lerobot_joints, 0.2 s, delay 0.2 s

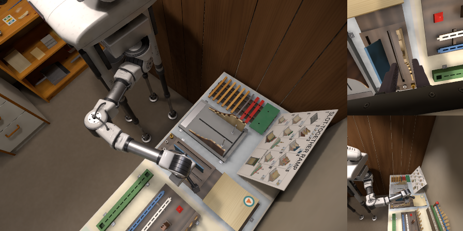R joints 69 98 -88 94 -82 92 -162, 741 -199 143, 0 1 -100, 11 -99 -1, 30. Torso joints 645. Base. Camera 871 -258 1106, -35 20 -91, 67 74 -9
{"j1.pos": 69.0, "j2.pos": 97.5, "j3.pos": -87.9, "j4.pos": 93.8, "j5.pos": -82.0, "j6.pos": 91.6, "j7.pos": -161.5, "grip.pos": 27, "t1.pos": 644.9, "forward.pos": 0.0, "left.pos": 0.0, "turn_left.pos": 0.0}

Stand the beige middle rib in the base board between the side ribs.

{"j1.pos": 68.9, "j2.pos": 96.5, "j3.pos": -89.1, "j4.pos": 94.0, "j5.pos": -83.2, "j6.pos": 90.5, "j7.pos": -161.3, "grip.pos": 27, "t1.pos": 644.8, "forward.pos": -0.2, "left.pos": -0.2, "turn_left.pos": 0.0}
